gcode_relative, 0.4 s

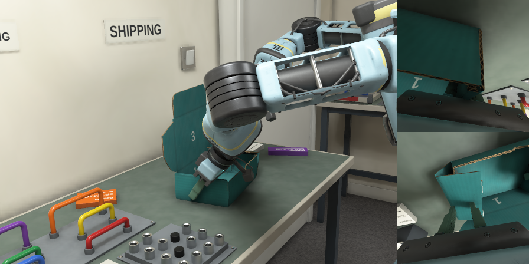R 522 -93 902, 35 7 -93, 3 100 8, 33. L 545 143 828, 56 -3 -82, 4 100 -1, 21. Base. Camera 104 1054 1265, 41 -87 -26, -91 -42 -4

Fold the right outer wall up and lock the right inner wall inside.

T1 G91 G1 X8.0 Y13.8 Z-17.8 A-4.5 B-12.8 C-0.3 S69.7
